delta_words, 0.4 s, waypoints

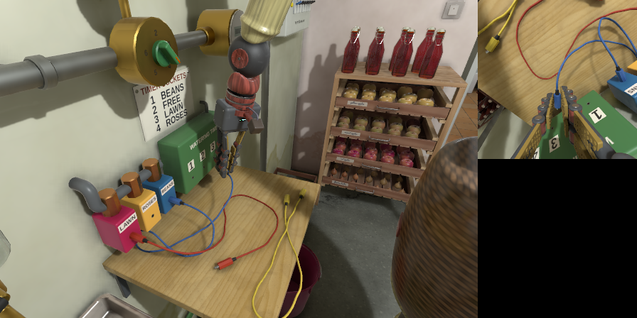R -42 360 562, -22 97 8, -85 -15 -51, 13. Camera 464, -1 52 86, 100 3 0

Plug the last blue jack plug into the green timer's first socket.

R left 14 down 7 near 25 ccw 26 tipleft 3 close 13
